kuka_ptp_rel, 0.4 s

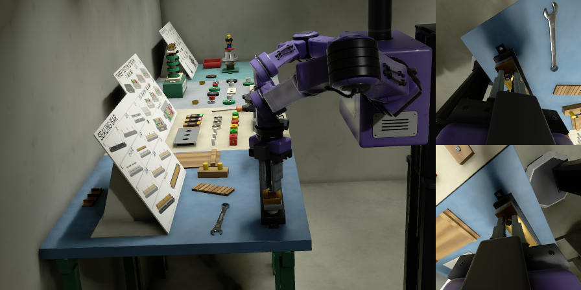R joints 84 72 91 139 -60 -107 -147, 346 -217 92, 0 0 -100, -92 38 0, 17. L joints 138 57 36 137 -59 -77 141, 352 212 92, 0 0 -100, 80 -60 0, 20. Torso joints 709. Base. Camera 400 1592 655, 5 -95 -31, -100 -4 -6

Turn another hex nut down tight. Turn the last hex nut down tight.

R: PTP_REL {A1 0.30, A2 0.00, A3 -0.32, A4 0.05, A5 -0.04, A6 0.16, A7 2.82}
R: GRIP(8.1)
L: PTP_REL {A1 -0.32, A2 0.25, A3 0.30, A4 -0.05, A5 -0.03, A6 -0.27, A7 -2.86}
L: GRIP(8.1)
